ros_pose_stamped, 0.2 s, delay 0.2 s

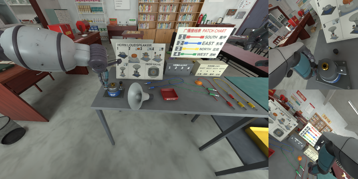R 661 -395 1144, 40 -13 -91, 91 12 39, 40, tips 22 17 145, 22 99 147, 9 54 93. L 715 282 894, -2 1 -100, -79 -61 1, 26, tips 22 -34 152, 28 -81 154, 5 -80 153. Base. Camera 252 12 1272, 74 11 -66, 14 -99 0
right_pose: {position: {x: 0.6615, y: -0.3951, z: 1.1437}, orientation: {x: 0.657, y: 0.722, z: 0.091, w: 0.197}}
right_gripper: {position: 0.0397}
right_thumb: {thumb_x: 0.0223, thumb_y: 0.0167, thumb_z: 0.1451}
right_index: {index_x: 0.0219, index_y: 0.0992, index_z: 0.1466}
right_middle: {middle_x: 0.0086, middle_y: 0.0543, middle_z: 0.0927}
left_pose: {position: {x: 0.7146, y: 0.2816, z: 0.8944}, orientation: {x: 0.897, y: -0.442, z: -0.013, w: 0.000}}
left_gripper: {position: 0.0259}
left_thumb: {thumb_x: 0.0217, thumb_y: -0.0345, thumb_z: 0.1522}
left_index: {index_x: 0.0282, index_y: -0.0812, index_z: 0.1543}
left_middle: {middle_x: 0.0054, middle_y: -0.0803, middle_z: 0.1533}
base: {forward: 0.0000, left: 0.0000, turn_left: 0.000}

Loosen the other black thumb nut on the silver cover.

right_pose: {position: {x: 0.6613, y: -0.3953, z: 1.1438}, orientation: {x: 0.657, y: 0.722, z: 0.089, w: 0.197}}
right_gripper: {position: 0.0399}
right_thumb: {thumb_x: 0.0213, thumb_y: 0.0166, thumb_z: 0.1451}
right_index: {index_x: 0.0214, index_y: 0.0993, index_z: 0.1460}
right_middle: {middle_x: 0.0086, middle_y: 0.0540, middle_z: 0.0935}
left_pose: {position: {x: 0.7118, y: 0.2819, z: 0.8949}, orientation: {x: 0.676, y: -0.737, z: -0.003, w: 0.001}}
left_gripper: {position: 0.0246}
left_thumb: {thumb_x: 0.0225, thumb_y: -0.0352, thumb_z: 0.1522}
left_index: {index_x: 0.0280, index_y: -0.0794, index_z: 0.1534}
left_middle: {middle_x: 0.0055, middle_y: -0.0806, middle_z: 0.1533}
base: {forward: 0.0001, left: 0.0000, turn_left: 0.000}
